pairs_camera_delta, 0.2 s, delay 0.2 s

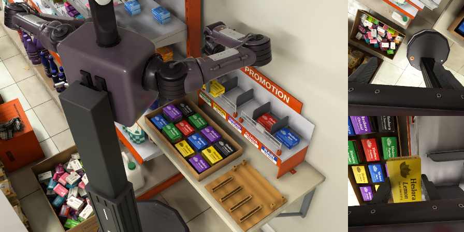R 177 -131 1754, 5 69 72, 82 -44 36, 55. L -327 -153 1818, 5 70 72, 85 34 -39, 110. Base. Camera 2240, -5 -70 -72

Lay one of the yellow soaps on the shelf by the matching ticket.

R: position x=+85 y=-22 z=+19 rotation rx=-0.1 ry=-0.1 rz=-0.1 grip=-3 | L: position x=+1 y=+0 z=+1 rotation rx=-0.1 ry=-0.1 rz=+0.1
